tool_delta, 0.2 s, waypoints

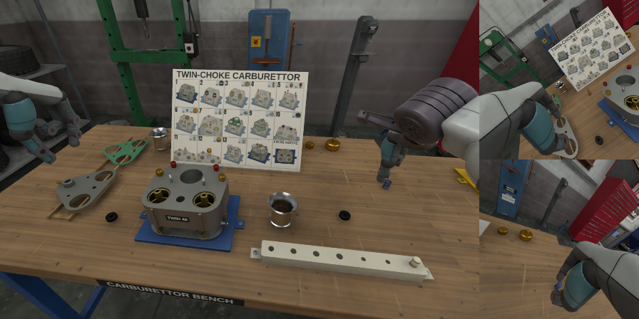R 377 371 456, 2 100 4, 61 -4 79, 11, tips 22 35 153, 23 80 154, 9 54 93. L -369 240 383, -1 100 0, -19 0 -98, 23, tips 21 -28 154, 23 -88 155, 8 -54 93. Camera 1284, -1 59 81, 100 1 0

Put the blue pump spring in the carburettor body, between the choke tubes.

R481517513499500502501t500501500i500501500m500500501 L500500500500500500501t500500500i500500500m500500500
